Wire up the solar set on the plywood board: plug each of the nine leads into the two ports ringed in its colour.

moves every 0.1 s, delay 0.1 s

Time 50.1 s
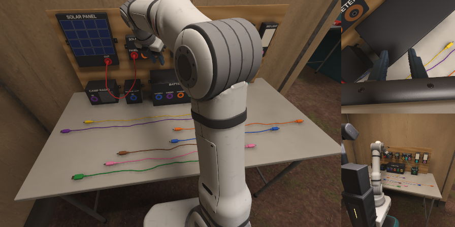C544 R495577407531587539578501437033e516521300 E492544

R551545480500532500500
R548548481500531499500
R546550480500529499500
R544552480499528500500
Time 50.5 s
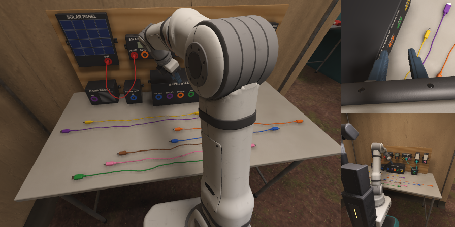C544 R512594400544586525549500413033e519521301 E492544

R543553481499528500500
R539549483500525500500
R532542486500521500500
R521529490500514500500
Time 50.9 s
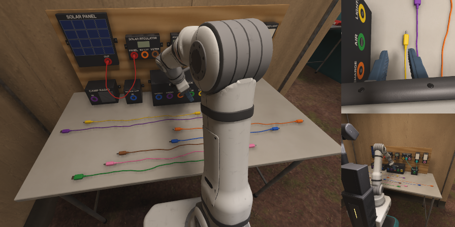C544 R528614393549587508516500401033e521523307 E492544

R510514495500507500500
R502503498
hold
hold
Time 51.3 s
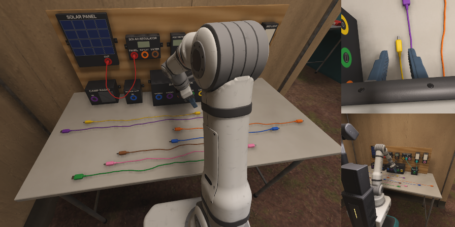C544 R531618391549587505510500401033e522524309 E492544

hold
hold
R505512500500500500497
R511523501
R514529501
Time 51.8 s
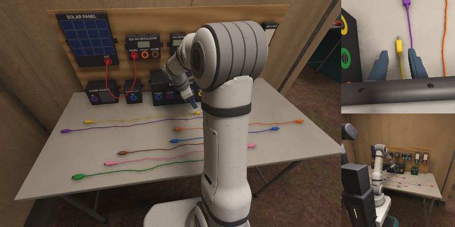C544 R533623392550587505510500401031e522524311 E492544

R511526500
R507521500
R505516500
R503514500
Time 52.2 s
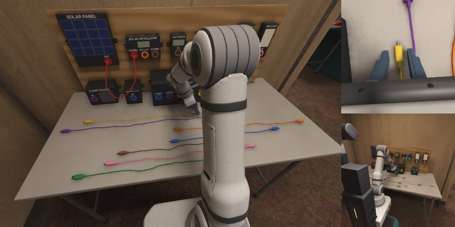C544 R536632392550587505510500401030e522526315 E492544

R502513500
R502508500
R501503500
R501502500500500500470
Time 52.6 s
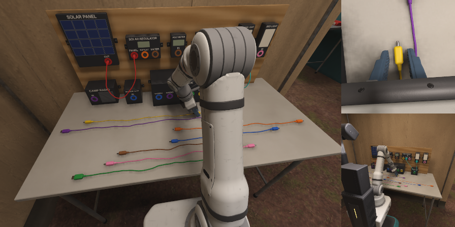C544 R537635392549587505510500401030e522527317 E492544

hold
hold
hold
hold
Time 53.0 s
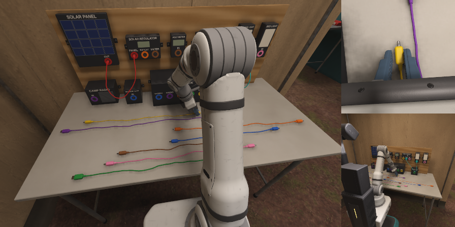C544 R537635392549587506510501401014e522527317 E492544

hold
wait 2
R501489499
R501475500499498500500
R502461504500492500500
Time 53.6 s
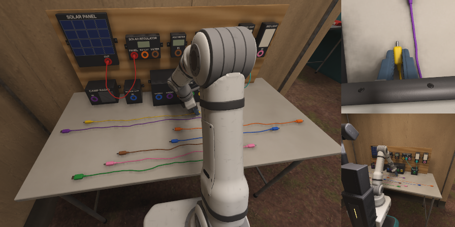C544 R537632392550587505510500401013e523526314 E492544

R503457508500484500500
R504456513500476500500
R505457516500471500500
R505459518500469500500
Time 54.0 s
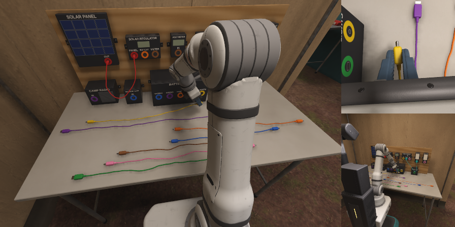C544 R538613397546587520540500408013e526521303 E492544

R504460519500468500500
R503461521500467500500
R503463523500467500500
R503465525500468500500
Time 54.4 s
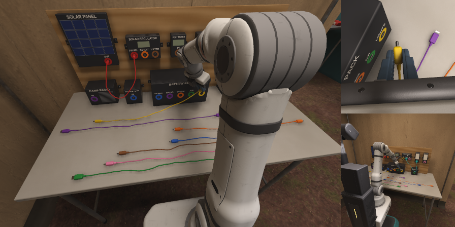C544 R540599404534587536572500431013e529518295 E492544

R502467526500469500500
R501467527500469500500
R501469527500469500500
R500470528500469500500
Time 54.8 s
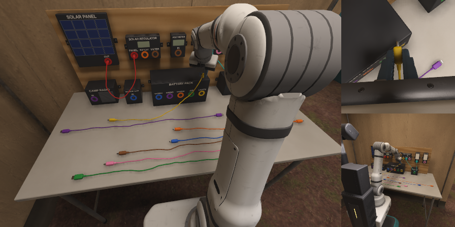C544 R541585414516587547595500467013e532518296 E492544

R500471528500469500500
R500474524500473500500
R500480519500479500500
R500488511501488500500
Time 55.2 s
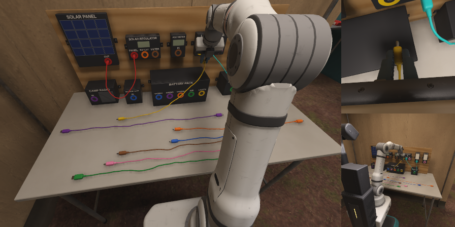C544 R541574424497587549600500506013e535521304 E492544

R500495504501495500500
hold
hold
hold
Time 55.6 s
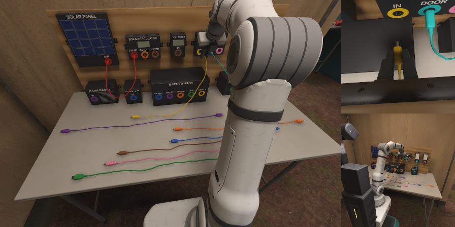C544 R541572426493587550599500514013e535521305 E492544

R500501510
R501501520
R500502525499500500500
R499501522
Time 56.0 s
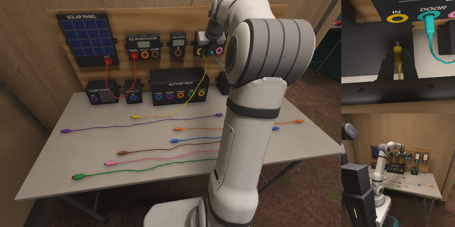C544 R541573431493587549599500513013e536524311 E492544

R498500518
R498500515
R498499513
R498499512
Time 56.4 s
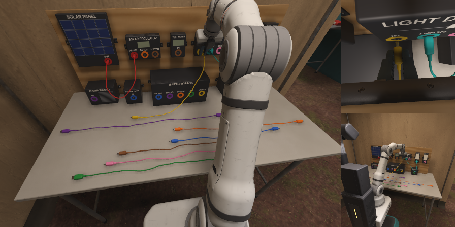C544 R540573438493587549599500513013e536528318 E492544

R498501514
R498501514
R498501511
hold
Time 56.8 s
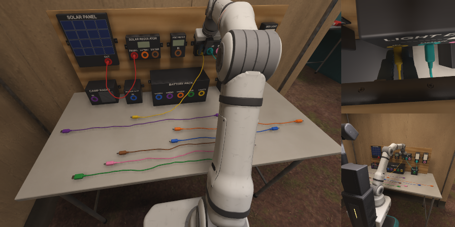C544 R540572441493588547599500513013e536530322 E492544

hold
R499501505
R500502499
R500502498
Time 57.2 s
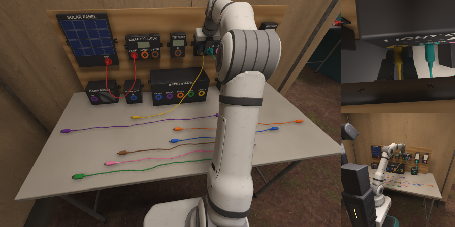C544 R540573440493587548599500513013e536528320 E492544

hold
hold
R500501498499500500515
hold
hold
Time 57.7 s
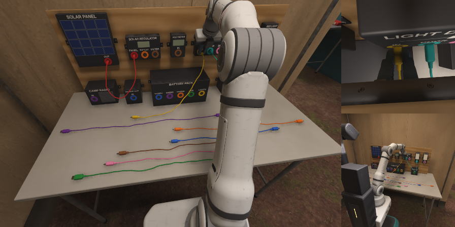C544 R540573440493587550599500513014e536528318 E492544

hold
R501498498
R502490489
R503482476
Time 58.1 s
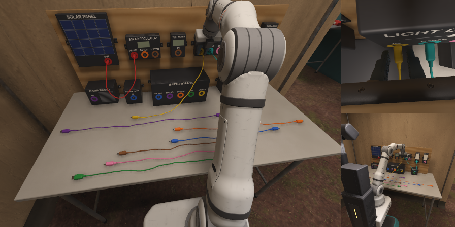C544 R540572439493587549599500513028e536527317 E492544

R502478461500499500500
R500481450500497500503
R492491442500492500500
R482501438500487500500
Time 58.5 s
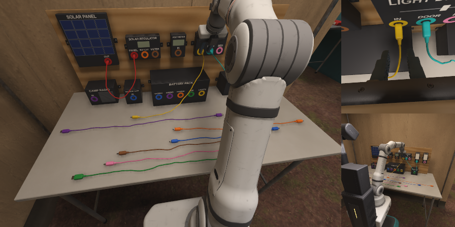C544 R540565423492587549599500516029e535519299 E492544

R467515442500482500500
R455524449499477500500
R448531456499474500500
R446532460499473500500
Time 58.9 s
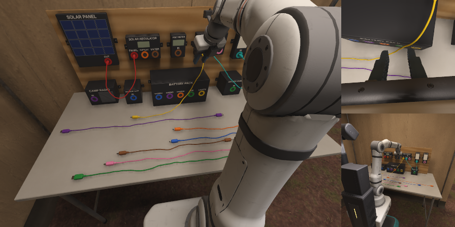C544 R526572401480587545591499542031e532515280 E492544

R448532465500474501500
R451530469499476501500
R455529473499478501500
R456527475499478500500
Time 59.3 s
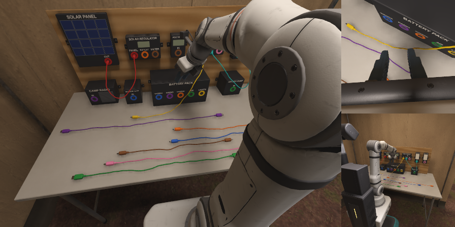C544 R506584387465587536571500570031e531515275 E492544

R453530475500477500500
R449534475500475501500
R445538477500473501500
R443540483499472501500
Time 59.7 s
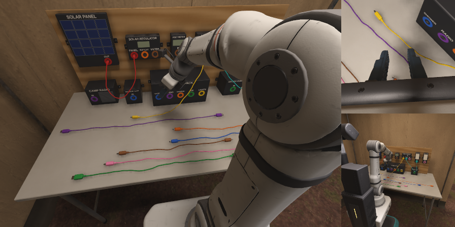C544 R486597377455587522545500589031e529515279 E492544

R444542496500473500500
R448541511500476500500
R461534525500484501500
R475524532500491501500
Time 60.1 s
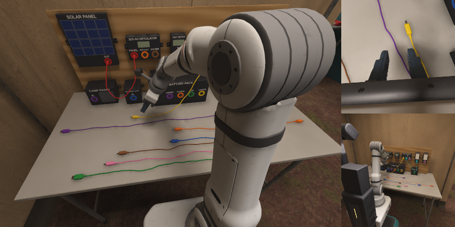C544 R465614377451587505511500599031e521520299 E492544

R489512524500496501500
hold
R500500503
hold
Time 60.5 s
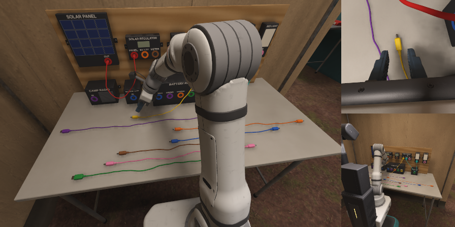C544 R460618384450587502505500600031e518523306 E492544

hold
hold
R496508490500498500500
R491518482500495500500
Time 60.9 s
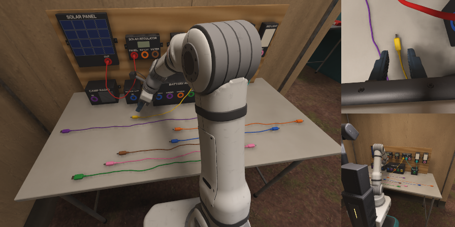C544 R460618385450586503505500600031e518523306 E492544

R487524481500494500500
R487525489500494500500
R488519505500496500500
R492512519
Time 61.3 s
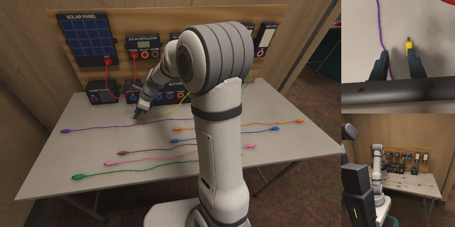C544 R455628379450587499497500600031e514525310 E492544

R495509519500499500500
R497511510
R497513503
R498513501
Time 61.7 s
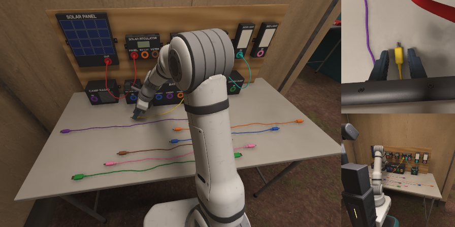C544 R453632385450587498496500600031e512529316 E492544

R499509500
hold
R500503499499500500469
hold
hold
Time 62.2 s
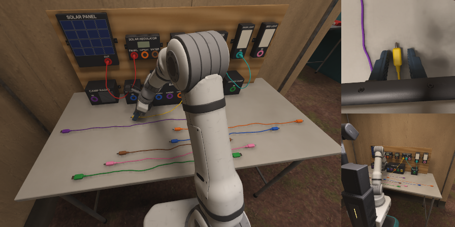C544 R453634385450586498496500600031e511529317 E492544

R500503499500500499500
hold
R499503498
hold
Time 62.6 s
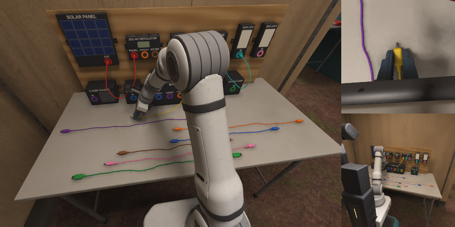C544 R453634385450586499496499600013e511529317 E492544

hold
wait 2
R501493488
R503482477
R505472468
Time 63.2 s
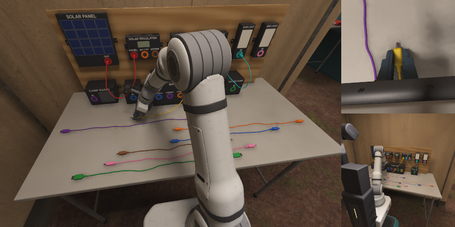C544 R453632381450587498496500600013e513527312 E492544

R507470465500501500500
R511468457499503500500
R520465451499506500500
R538468460500514500500
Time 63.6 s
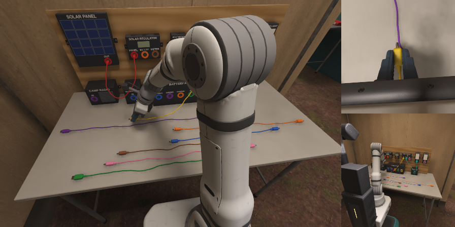C544 R458619364450587500501500600013e521518293 E492544

R555475476500523500500
R567483494499530500500
R571488505499533499500
R569493513500532499500
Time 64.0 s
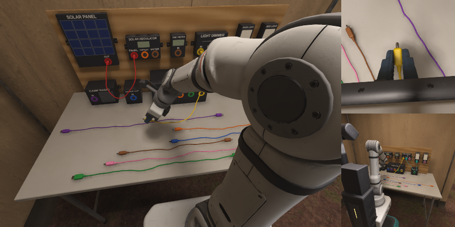C544 R482611359453586518537501593013e531515270 E492544

R565495516500530499500
R558497516500527499500
R554498517500526499500
R558499520500527499500
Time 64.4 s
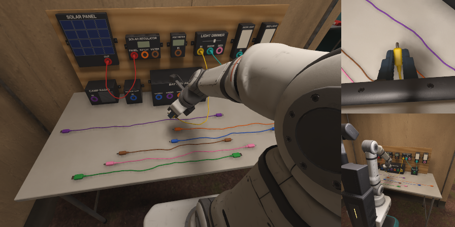C544 R506609365463586534569500572013e532515262 E492544

R565500526500530499500
R569504532500532499500
R566508539500532499500
R558515548500529499500
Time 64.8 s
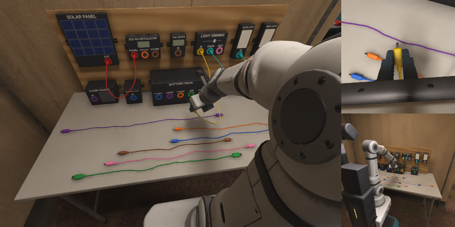C544 R532610376480587546592501538013e532515269 E492544

R547520554500524499500
R530523553500516499500
R514521546501509500500
R504514529501504500500
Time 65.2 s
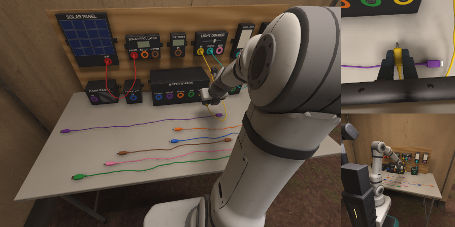C544 R545618396492587549599500515013e536517290 E492544

hold
hold
hold
hold
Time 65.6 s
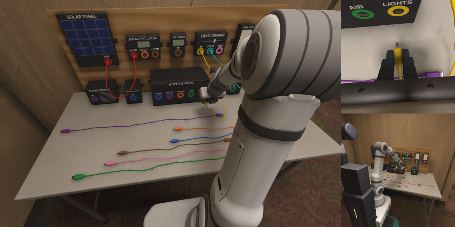C544 R545620399493587550599500514013e536518293 E492544

hold
R501500511
R501501522
R500501528
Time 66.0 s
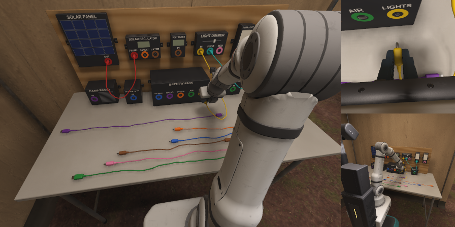C544 R545620403493587549599500514013e537519297 E492544

R499500525
R498499520
R498500517
R498500514
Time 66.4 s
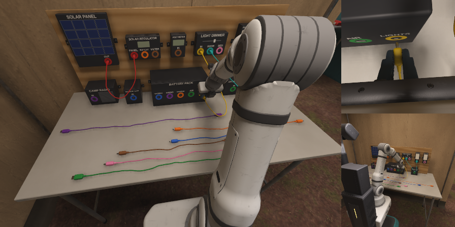C544 R545620412493587549599500514013e537521304 E492544

R498500513
R499501514
R499501515
R499501513
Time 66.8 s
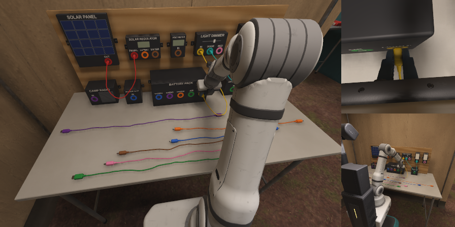C544 R544620415493587548599501514013e537522308 E492544

hold
hold
R500501506
R501501500
R501501498
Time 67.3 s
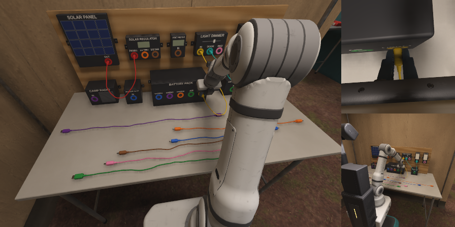C544 R544620414493587548599501514013e537522306 E492544

hold
hold
R501501498499501499515
hold
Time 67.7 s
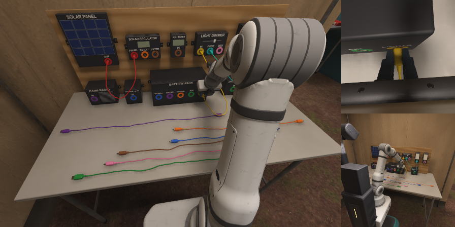C544 R544620414493586550599500514013e537522305 E492544

hold
R501500499500500500500
hold
hold
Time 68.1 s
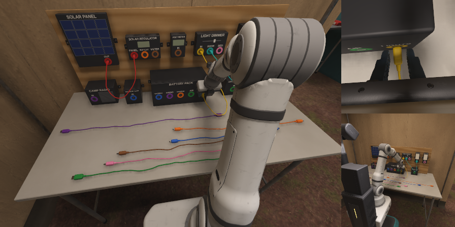C544 R545620414494587550599500513028e537522305 E492544

R501498498
R502490488
R504482476500502500505
R507481459500507500500
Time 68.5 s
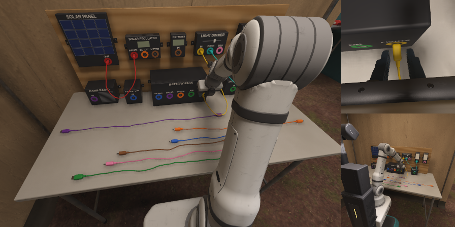C544 R545616409494586550599500512028e537520300 E492544

R509487447500512500500
R512493436500518500500
R514496430500522500500
R514498427499524500500
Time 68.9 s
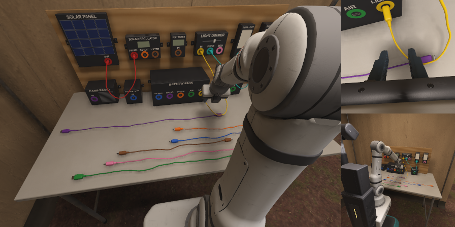C544 R550613385505586550599500490033e533515276 E492544

R514499427499525500500
R514500431499527500500
R514501437499529500500
R513503448499531499500
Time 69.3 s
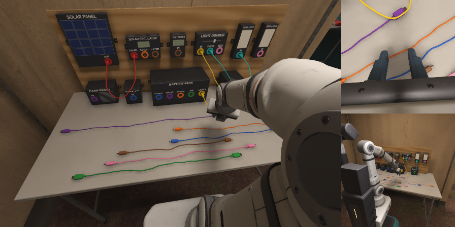C544 R555612357522586545589501455033e529516251 E492544

R511504459499533499500
R509505473499535499500
R507506483499536500500
R505508495500536500500
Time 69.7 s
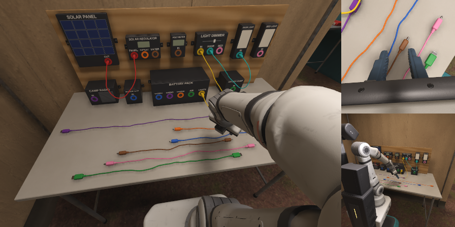C544 R558614345540587529559500419033e531517247 E492544

R502508502500535499500
R501508508500531499500
R500506509500525500500
R500504506500514500500
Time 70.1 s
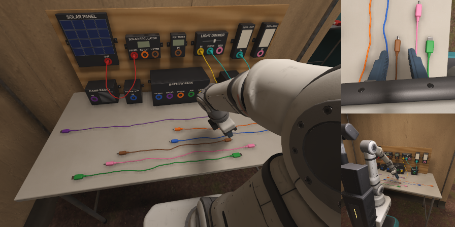C544 R559618347549587510520500402033e532515264 E492544

R499501502500505500500
hold
hold
R500500501
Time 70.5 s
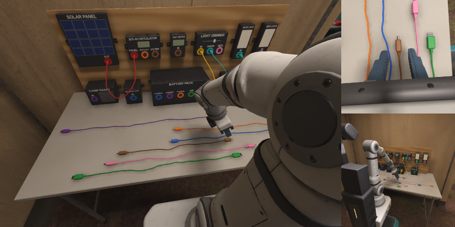C544 R559618347550587508515500401033e532515266 E492544

R504506501500501500492
R509518501
R513527502500501500500
R513528502500501500500
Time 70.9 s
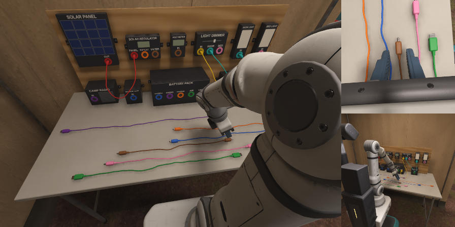C544 R562624348550586507514500401025e532515271 E492544

R510524501
R506518500
R503515500
R503514500
